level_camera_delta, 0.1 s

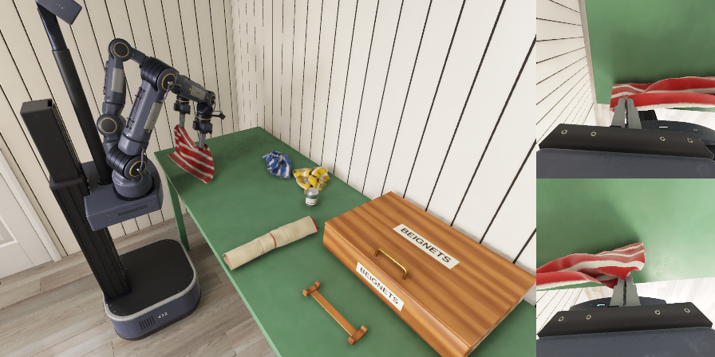R -321 618 1246, -19 97 -12, 53 0 -85, 2. L -478 619 1497, -19 97 -12, 53 0 -85, 2. Base. Camera 794, 0 55 84, 100 1 0

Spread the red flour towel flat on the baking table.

R514514509499500503498 L514514509499500503498 B500500500
